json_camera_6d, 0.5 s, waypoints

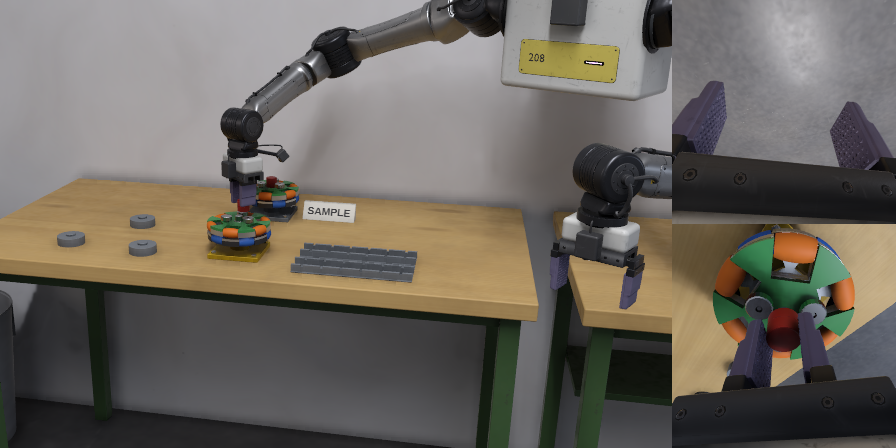R -215 -59 1841, -2 95 30, 63 25 -74, 27. L 374 93 1156, -2 95 31, 76 21 -61, 94. Base. Camera 645, 2 -95 -31
{"right": {"position": [-0.215, -0.059, 1.841], "rotation": [0.779, -0.175, 0.602, 0.626, 0.248, -0.739], "gripper": 0.027}, "left": {"position": [0.374, 0.093, 1.156], "rotation": [0.644, -0.221, 0.733, 0.765, 0.214, -0.608], "gripper": 0.094}, "base": [0.000, 0.000, 0.000]}

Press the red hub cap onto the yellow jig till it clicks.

{"right": {"position": [-0.224, -0.055, 1.836], "rotation": [0.779, -0.172, 0.603, 0.626, 0.255, -0.737], "gripper": 0.010}, "left": {"position": [0.374, 0.093, 1.156], "rotation": [0.644, -0.221, 0.733, 0.765, 0.215, -0.607], "gripper": 0.094}, "base": [0.000, 0.000, 0.000]}
